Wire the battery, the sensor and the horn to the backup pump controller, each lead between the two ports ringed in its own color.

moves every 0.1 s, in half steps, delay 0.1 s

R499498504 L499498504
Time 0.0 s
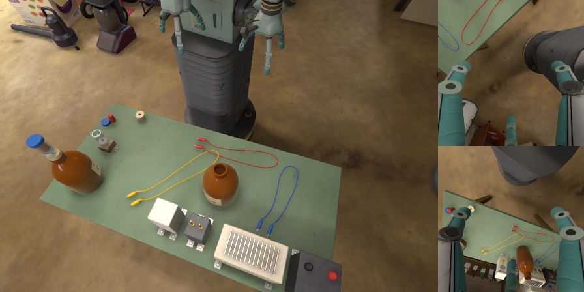C559 R468616430500600500588500453142t500418647i571541647m429541647e414578471 L537627417500600500412500547142t500582647i571459647m429459647e598573452

B502503501
B506510503
B512520505
B517530508
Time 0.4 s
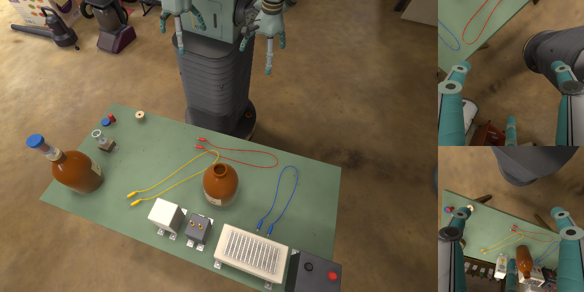C559 R470616427501600500589500454142t500418647i571541647m429541647e417578466 L539627414500600500411500546142t500582647i571459647m429459647e601573448

B523539511
L507500495 B527546513
B531552514
B532556515
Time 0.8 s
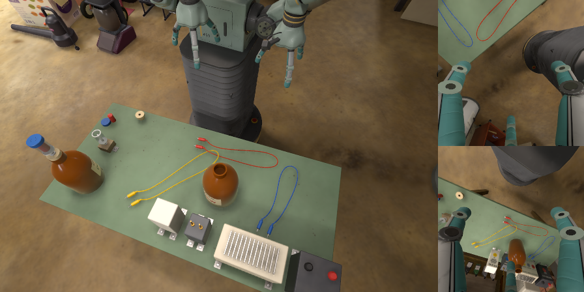C559 R483616410500600500590500457142t500418647i571541647m429541647e426578451 L553627399500600500410500543142t500582647i571459647m429459647e610573438

B533558516
B534558516
B533557516
B531553515
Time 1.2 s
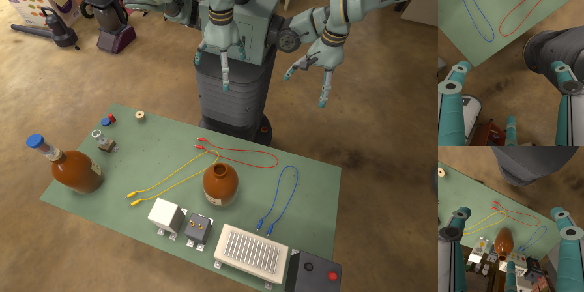C559 R504616386500600500592500461142t500418647i571541647m429541647e445578425 L574627378500600500408500539142t500582647i571459647m429459647e629573420

B528548513
B524541511
B519533509
B514524507
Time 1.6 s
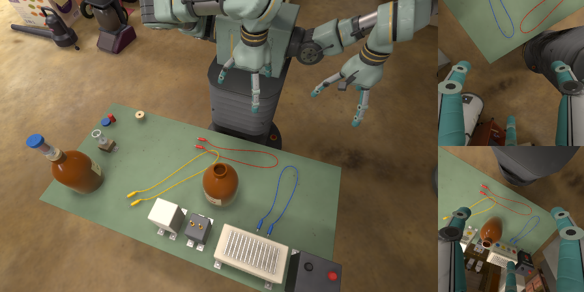C559 R521616367500600501593500464142t500418647i571541647m429541647e461578403 L592627362500600501407500536142t500582647i571459647m429459647e646573406

R495496507 B509514504
L495496505
hold
hold
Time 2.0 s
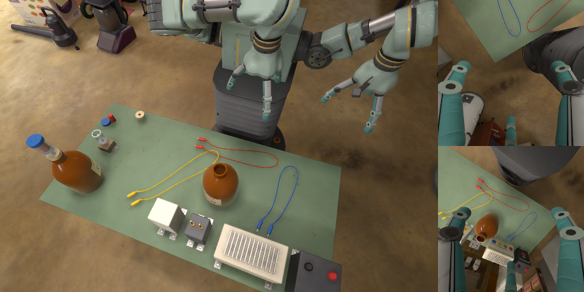C559 R525616362500600501594500465142t500418647i571541647m429541647e466578395 L596627358500600501406500535142t500582647i571459647m429459647e651572401

hold
hold
hold
hold
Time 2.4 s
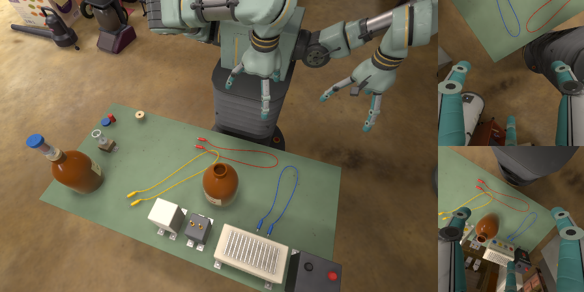C559 R525616362500600501594500465142t500418647i571541647m429541647e467578395 L596627358500600500406500535142t500582647i571459647m429459647e651573401

hold
hold
hold
hold
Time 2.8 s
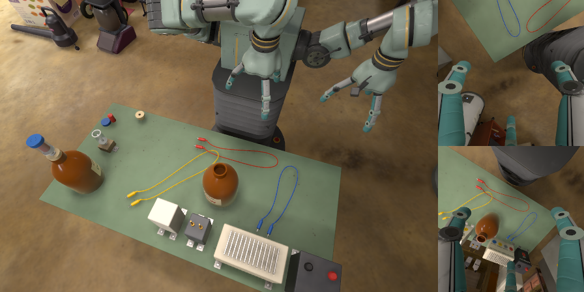C559 R525616362500600500594500465142t500418647i571541647m429541647e467578395 L596627358500600500406500535142t500582647i571459647m429459647e651573401

R491506491t500502500i498499500m502499500
R481514477t500511500i491495500m509495500
R468524461t500512500i490494500m510494500
R461530451t500510500i491495500m509495500
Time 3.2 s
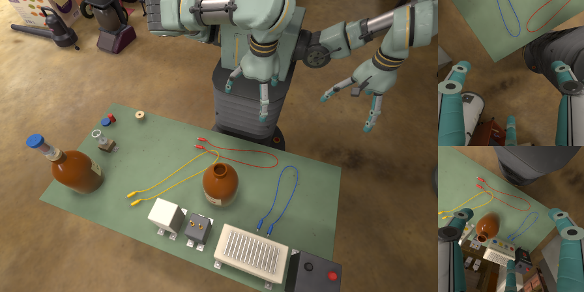C559 R523618359500600501594500465133t500425647i565537647m435537647e466579395 L596627358500600500406500535142t500582647i571459647m429459647e651573401

R458534447t500507499i491495499m509495499
R460536445t500506500i491495500m509495500
R460536445t500505500i491495500m509495500
R460538445t500506500i490494500m510494500
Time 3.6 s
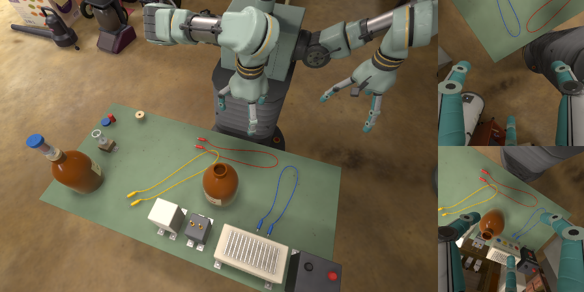C559 R516624349500600501594500465110t500435647i554531647m446531647e464583393 L596627358500600500406500535142t500582647i571459647m429459647e651573401

R458540445t500507500i490494500m510494500
R460542447t500508500i490494500m510494500
R460544447t500508500i490494500m510494500
R462544448t500508500i496498500m504498500
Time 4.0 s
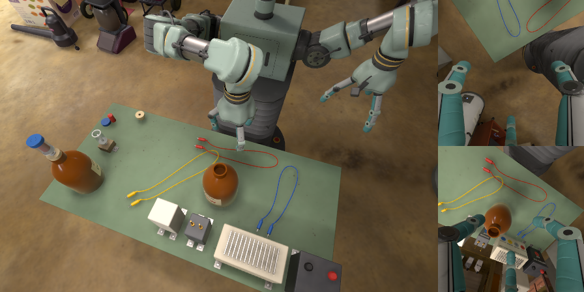C559 R509632339500600501594500465086t500444647i542524647m458524647e462588390 L596627358500600500406500535142t500582647i571459647m429459647e652573401

R461544450t500508500i496498500m504498500
R463542452t500509500i497498500m503498500
R466538458t500502500i495497499m505497499
R471534463t500513498i480489495m520489495
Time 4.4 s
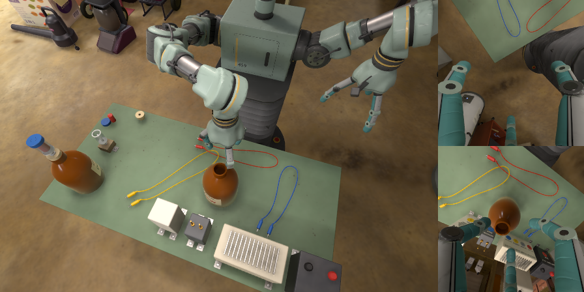C559 R502641329500600501594500465071t500454647i537521647m463521647e463594387 L596627358500600500406500535142t500582647i571459647m429459647e652573401

R478526472t500502500i498499500m502499500
R483518481t500514498i489493497m511493497
R489510490t500499501i509505502m491505502
hold
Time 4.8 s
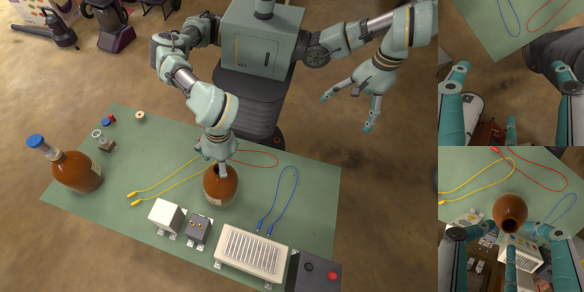C559 R498646323500600501594500465048t500464646i526515645m474515645e464598384 L596627358500600500406500535142t500582647i571459647m429459647e652573401

hold
hold
hold
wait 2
R499496506
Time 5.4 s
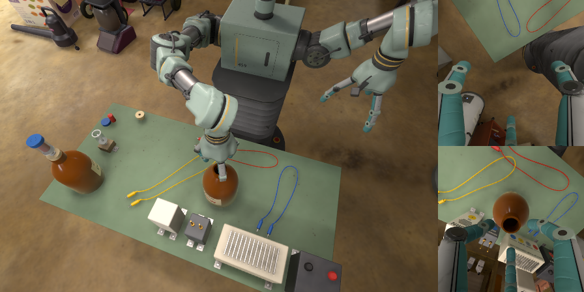C559 R498646323500600500594500465065t500459647i535520647m465520647e464598384 L596627358500600500406500535142t500582647i571459647m429459647e652573401

R499494506
hold
hold
hold
R497516504t500501500
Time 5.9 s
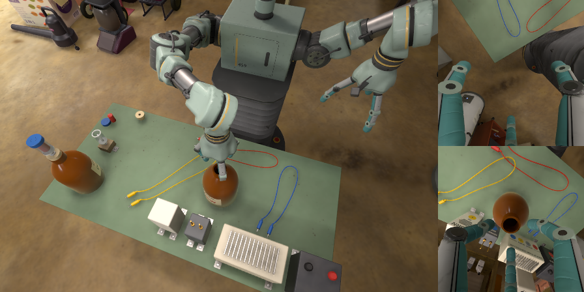C559 R498646323500600500594500465065t500459647i535520647m465520647e464598384 L596627358500600500406500535142t500582647i571459647m429459647e652573401

R497534504498500500500t500505499i495497499m505497499
R497550504t500501500i499500500m501500500
R497550504i499500500m501500500
R499544504
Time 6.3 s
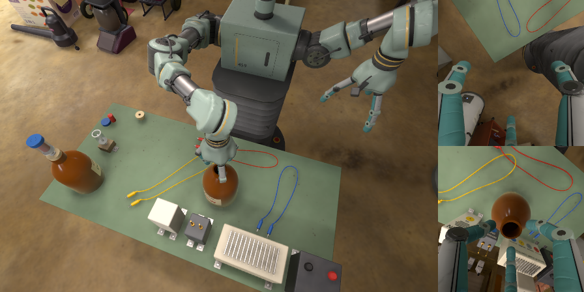C559 R497653323500600500594500465060t500461647i533519646m467519646e461603383 L596627358500600500406500535142t500582647i571459647m429459647e652573401

R499534504i501500500m499500500
R499518504
hold
hold
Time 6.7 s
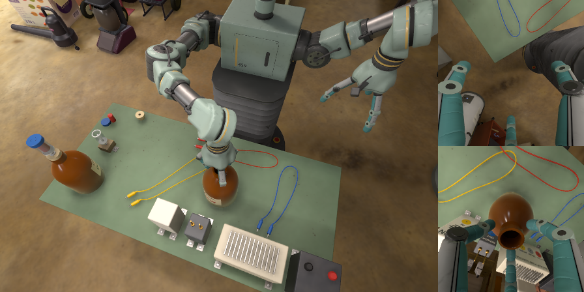C559 R498658323500600500594500465062t500461647i534519646m466519646e459606383 L596627358500600500406500535142t500582647i571459647m429459647e652573401

R499498504t500505500i497498500m503498500
Ri496498500m504498500
Rt500506500i496498500m504498500
Rt500506500i496498500m504498500
Rt500505500i496498500m504498500
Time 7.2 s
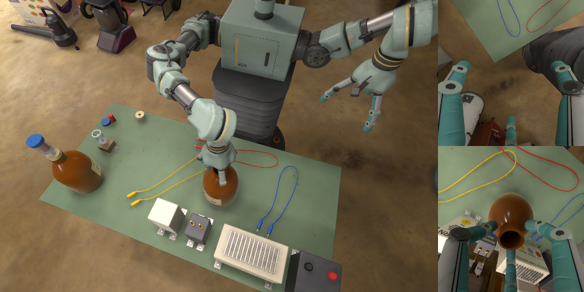C559 R498658323500600500594500465052t500467647i530517646m470517646e459606383 L596627358500600500406500535142t500582647i571459647m429459647e652573401

Rt500506500i496498500m504498500
Rt500505500i496498500m504498500
Rt500505500i496498500m499500500
Rt500501500i496498500m499500500
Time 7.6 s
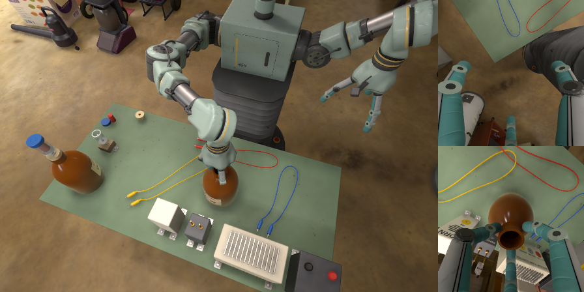C559 R498658323500600500594500465043t500473647i526515646m472516647e459606383 L596627358500600500406500535142t500582647i571459647m429459647e652573401

Ri496498500
Ri496498500
Rt500508497i493496497m509495497
Rt500521491i479487489m525487489
Rt500532483i467481477m537480478
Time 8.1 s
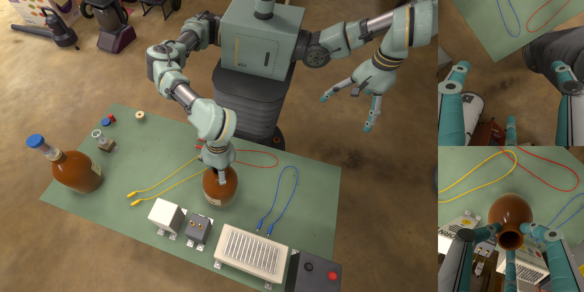C559 R497658323500600500594500465038t500474647i522513646m473515646e459606383 L596627358500600500406500535142t500582647i571459647m429459647e652573401

Rt500533481i464479473m539478474
Rt500527486i470482480m533481481
Rt500522489i474485484m528483485
hold
Ri473485484
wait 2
R500488502
R502480502
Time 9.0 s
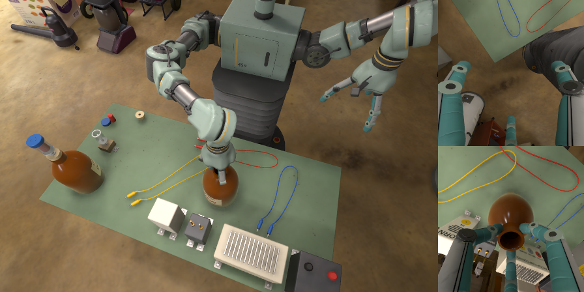C559 R498658323500600500594500465037t500476646i522512646m473516646e459606383 L596627358500600500406500535142t500582647i571459647m429459647e652573401

R513472506t500524488i471484482m530481483
R527466510t500527486i468483479m533479480
R545470513t500530484i465481475m537478476
R558472515t500531483i464480473m538477474
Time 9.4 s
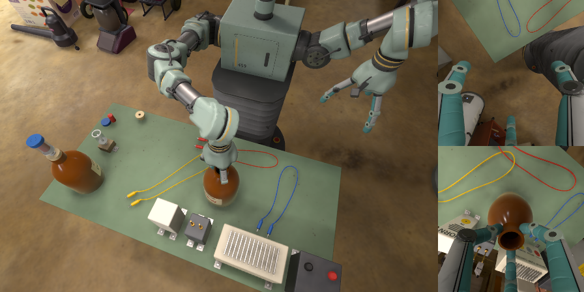C559 R500656323500600500594500465037t500476646i521513646m473515646e461604383 L596627358500600500406500535142t500582647i571459647m429459647e652573401

R563482514
R559488513
R545502511
R531508511
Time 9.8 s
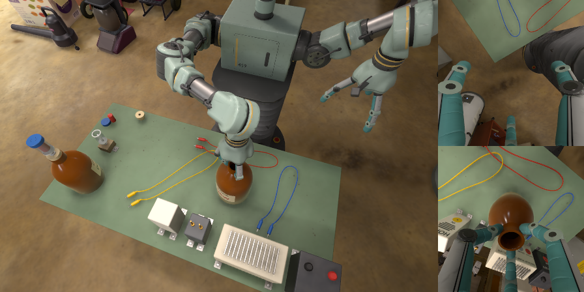C559 R511654325500600500594500465036t500477646i521513646m473515646e468603381 L596627358500600500406500535142t500582647i571459647m429459647e652573401

R517510509
R507508507
R501502504
hold
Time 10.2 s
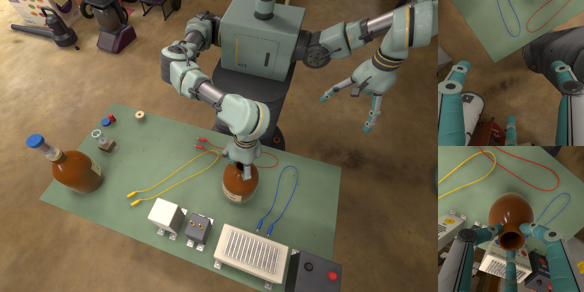C559 R515658326500600500594500465036t500477646i521513646m473515646e470605380 L596627358500600500406500535142t500582647i571459647m429459647e652573401

hold
hold
hold
Le489484506
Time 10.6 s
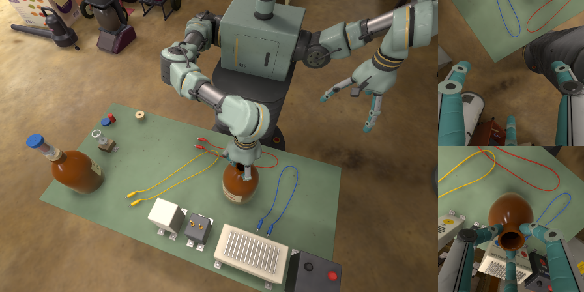C559 R515658326500600500594500465036t500477646i521513646m473515646e470605380 L596627358500600500406500535142t500582647i571459647m429459647e652573401

Le477468521
Le469458530
Le465458531
R497496506t500516493i479489489m522487490 L494500501499500506500t500492500i493504500m507504500
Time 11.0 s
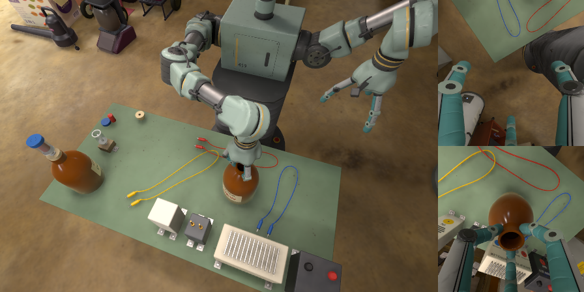C559 R515658326500600500594500465036t500477646i521513646m473515646e470605380 L596627358500600501406500535142t500582647i571459647m429459647e647567406

Rt500501500i499500500m501500500 L489510494502502516500t500488500i489506500m511506500
R499496504t500499500i501501500m499501500 L482522485503504531500t500489500i490506500m510506500
R502496502t500498500i502501500m498501500 L475532478506506541500t500491500i491505500m509505500
Rt500497499i502501499m497501499 L469538475505508549500t500494500i490506500m510506500
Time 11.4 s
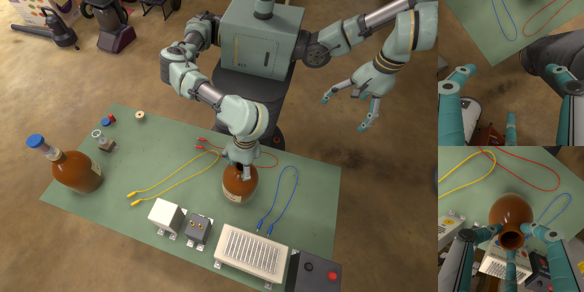C559 R515658326500600500594500465041t500474647i523514647m471517647e470606380 L594629357491600501407491536125t500571647i561465647m439465647e650569405

Rt500491500i507504500m494504500 L465540474506508554500t500495500i490506500m510506500
R498486502t500485499i511506500m491505500 L464540474506506554500t500495500i491505500m509505500
R500462502m495503501 L462540474506506554500t500493500i490506500m510506500
R491438509t500494500i506503500m499501500 L461542476504506553500t500492500i490506500m510506500
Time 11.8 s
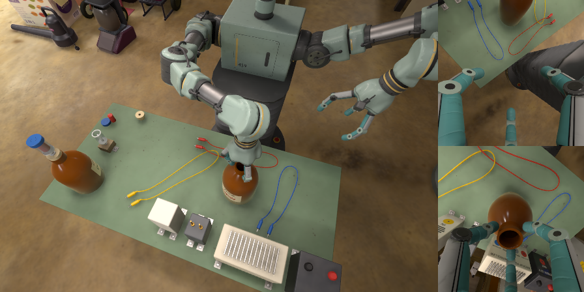C559 R515657326500600500594500465056t500465647i529517646m466520646e470605380 L587636352460591507417460539103t500563647i550471647m450471647e661587397

R474420524 L461542478504504555500t500492500i490506500m510506500
R449420541 L463544480504504555500t500492500i490506500m510506500
R429432556i501500500e428462533 L460542482504502553500t500491500i489506500m510506500
R415450564e411474539 L460544486504502553500t500492500i489506500m511506500
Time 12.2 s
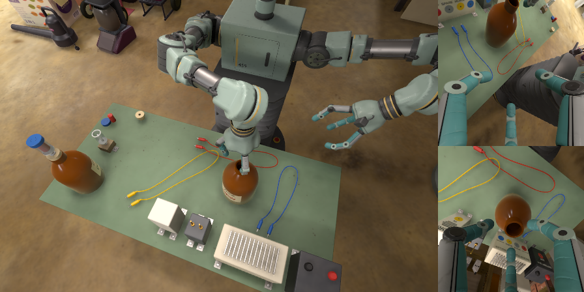C559 R511645329500600499594500465065t500459647i534520646m464521647e467597384 L579644347431572511437433539079t500554647i538478647m462478647e668610391

R410462569e404482544 L459544490504500553500t500489500i489506500m511506500
R408470571 L460544494502496555500t500488500i489507500m511506500
R408478573 L462542500502494555500t500488500i489507500m511507500
R408486573 L462542510502488553500t500487500i495503500m505503500
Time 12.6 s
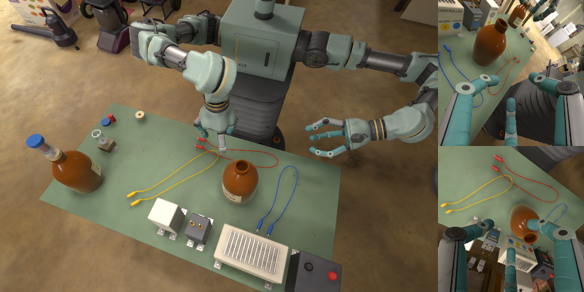C559 R496637340500600499594499465065t500459647i535520646m465521647e449593393 L571652344411544513463415538051t500541647i526485647m474485647e670628389

R406492573 L461540518500484551500t500487499i495503499m506503499
R406496573 L457540528501478549500t500487499
R406496573 L452540537501476549500t500496498i492504497m508504497e495632536
R406496573 L437542543503474547500t500489495i481511491m519511491
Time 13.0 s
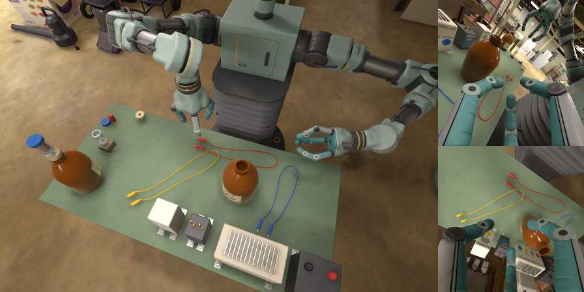C559 R479636353500600499594499465065t500459647i535520646m465521647e432592405 L563659346401513505490407535029t500525646i519490647m482489647e671640392

R406494573 L416544544503474545500t500499500i498501500m501501500
R406494571 L396540543505476535500t500490497i492505495m508505495
R406494571 L384532541506480525500t500504503i510494504m490495504
R406492571 L382522541508484511500t500502502
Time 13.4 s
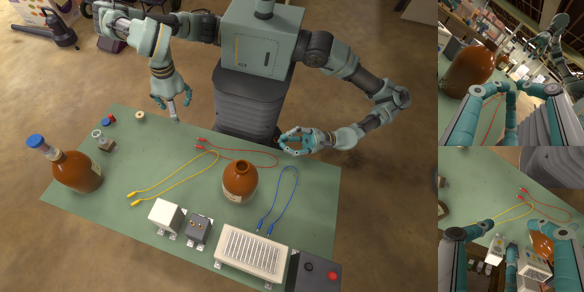C559 R462635366500600499594499465065t500459647i535520646m465521647e418593420 L549667353402485488511406532010t500518644i509495643m491494643e665674400

R406492573 L383518539508488499500
R410490569 L389520536510494487500
R417492564 L400524529510500477500i501499501m499499501
R431492554 L412530523511508469500e445452368
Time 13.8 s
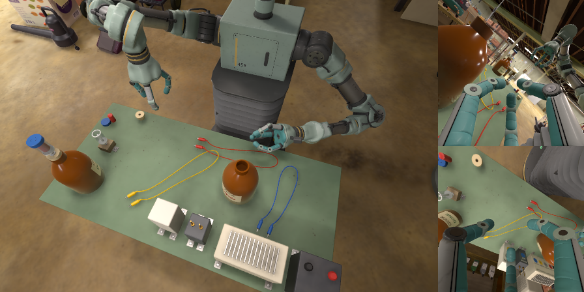C559 R444634379501600499594499465065t500459647i535520646m465521647e408595437 L527671359404482480511405528023t500520646i517490646m483491646e651688393

R445494544 L418534518512514463500e440436365
R463494531 L422538522512518459500
R481496517 L421538528511520457500
R495496507 L422538535511522453500
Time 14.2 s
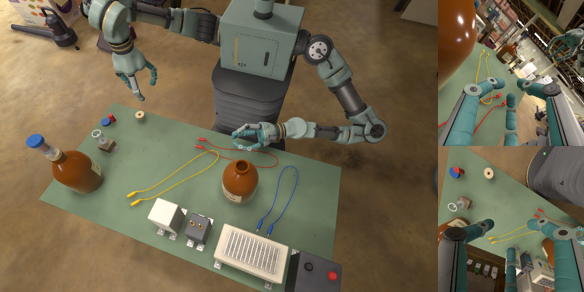C559 R433633388501600499594499465065t500459647i535520646m465521647e404596448 L511678364401503486494402521024t500520646i517490647m483490647e639680369

L425538537512524451500
L429542540512524449500
L435546539512524449500
L441546540512524451500
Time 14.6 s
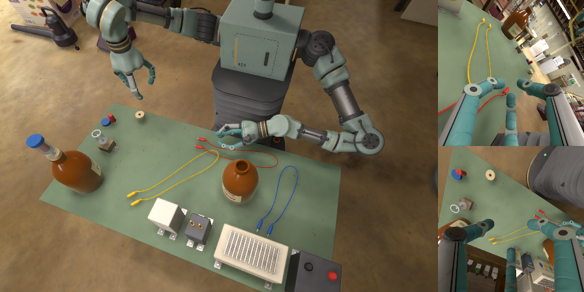C559 R432633388500600500594500465065t500459647i535520646m465521647e404596449 L495688371407536503465408517024t500520646i517490647m483490647e613660345

L450546537511520455500
L458540534508516461500
L469532528507512469500
L481520519504508476500
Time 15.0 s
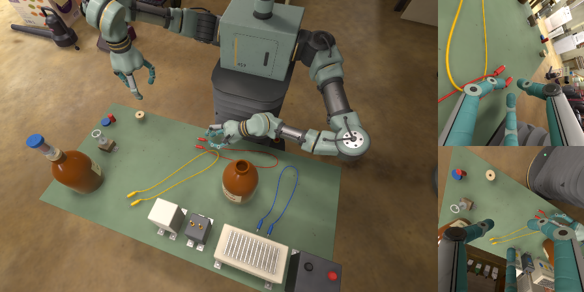C559 R432633388500600500594500465065t500459647i535520646m465521647e404596449 L486697378421559517443419517024t500520646i517490647m483490647e592644338

L490512513502506486500
L497504508
L499500504500502498500
hold
